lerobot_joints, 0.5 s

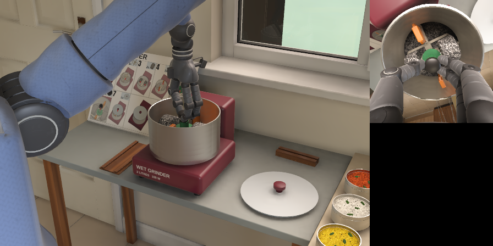R joints 12 127 -36 120 -54 21 -75, 413 -728 209, 0 0 -100, -99 -10 0, 27, tips 0 -25 176, 15 24 178, -15 25 178. Torso joints 598. Base. Camera -814 -158 867, 81 -38 -46, -43 -90 -2
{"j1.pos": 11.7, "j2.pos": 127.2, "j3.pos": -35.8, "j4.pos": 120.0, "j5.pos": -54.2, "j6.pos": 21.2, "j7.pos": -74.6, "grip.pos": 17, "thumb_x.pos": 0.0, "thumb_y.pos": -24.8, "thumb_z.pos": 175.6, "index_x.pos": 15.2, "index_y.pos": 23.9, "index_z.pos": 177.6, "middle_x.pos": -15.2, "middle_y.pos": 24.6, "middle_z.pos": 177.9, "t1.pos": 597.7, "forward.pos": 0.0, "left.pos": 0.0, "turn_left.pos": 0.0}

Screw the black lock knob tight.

{"j1.pos": 16.0, "j2.pos": 123.3, "j3.pos": -35.3, "j4.pos": 119.4, "j5.pos": -60.6, "j6.pos": 20.0, "j7.pos": -20.2, "grip.pos": 8, "thumb_x.pos": 0.0, "thumb_y.pos": 0.2, "thumb_z.pos": 164.6, "index_x.pos": 15.2, "index_y.pos": 3.6, "index_z.pos": 170.4, "middle_x.pos": -15.2, "middle_y.pos": 1.9, "middle_z.pos": 169.9, "t1.pos": 598.2, "forward.pos": 0.0, "left.pos": 0.1, "turn_left.pos": 0.0}
